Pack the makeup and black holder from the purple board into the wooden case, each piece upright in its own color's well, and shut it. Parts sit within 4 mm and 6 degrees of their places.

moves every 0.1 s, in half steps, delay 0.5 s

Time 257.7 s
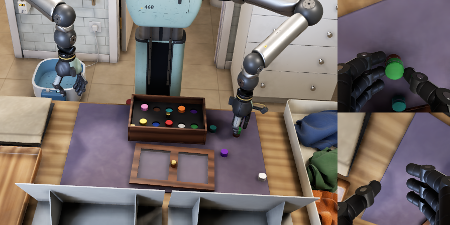C541 R421786604500600500586500550035t500473645i523526647m500526647r477525647e368696650 L584817597499600500460500408023t500522646i523480646m500481647r477480646e635708635

Lt500496500m500500501
Lt500492500
Lm500502500
hold
hold
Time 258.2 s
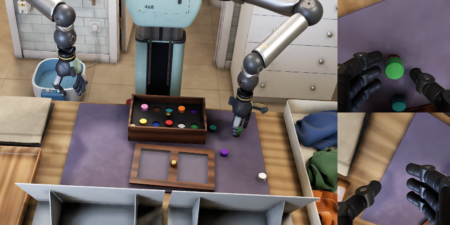C541 R421786604500600500586500550035t500473645i523526647m500526647r477525647e368696650 L584817597499600500460500408046t500536645i523475647m500473646r477475647e635708635

Lt500498500
hold
hold
L503500500
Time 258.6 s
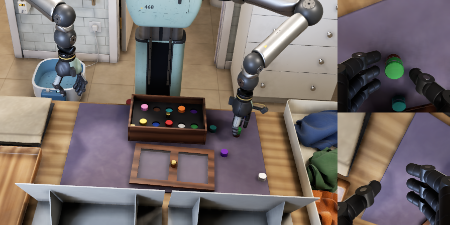C541 R421786604500600500586500550035t500473645i523526647m500526647r477525647e368696650 L584817597499600500460500408038t500530645i523474647m500473647r477474647e635708635

L503502500
L503502500
L501502502500500497500
L501502502
L498502501500500500500
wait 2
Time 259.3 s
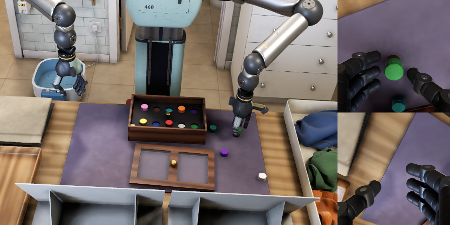C541 R421786604500600500586500550035t500473645i523526647m500526647r477525647e368696650 L585818597499600500460500408036t500528645i523474647m500474647r477474647e635709635

hold
Lt500494500i500508500m500508500r500508500
hold
Lm500507500
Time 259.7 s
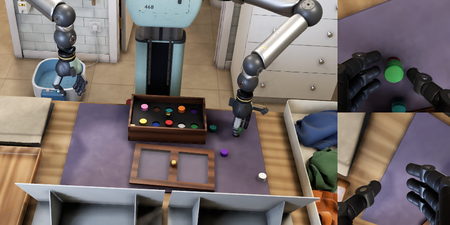C541 R421786604500600500586500550035t500473645i523526647m500526647r477525647e368696650 L585819597500600500460500408036t500528645i523474647m500474647r477474647e635709635

Lt500497500
Lt500496500m500504500
Lt500495499m500506499
Lt500493498m500508498
Lt500493498m500510497
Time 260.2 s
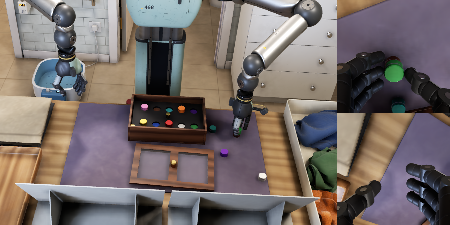C541 R421786604500600500586500550035t500473645i523526647m500526647r477525647e368696650 L585819597500600500460500408026t500524645i523480647m500479647r477480647e635709635

Lt500492497m500511496
Lt500492497m500512495
hold
hold
L500474503
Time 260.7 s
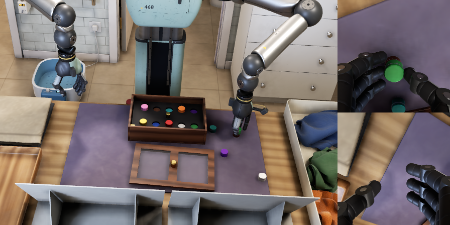C541 R421786604500600500586500550035t500473645i523526647m500526647r477525647e368696650 L585818597500600500460500408024t500522645i523482647m500480647r477482647e635709635

L496448501500496500500
L477432500500484500500
L458430501500474500500
L444442502500466500500
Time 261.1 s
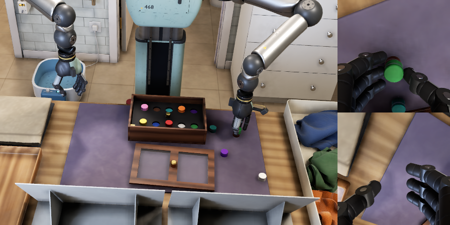C541 R421786604500600500586500550035t500473645i523526647m500526647r477525647e368696650 L585819597500600500460500408023t500521645i523482647m500481647r477482647e635709635

L433456500500460500500e460476457
L430474500500458500500
L430482500500456500500
L431492502500454500500
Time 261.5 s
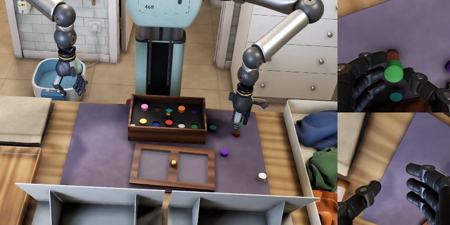C541 R421786604500600500586500550035t500473645i523526647m500526647r477525647e368696650 L581808597500600500468500405023t500521645i523482647m500480647r477482647e634704635

L431498502500456500500e440488450
L428506501500456500500e432482449
L431514502500458500500e435498454
L437528502500460500500e444520459
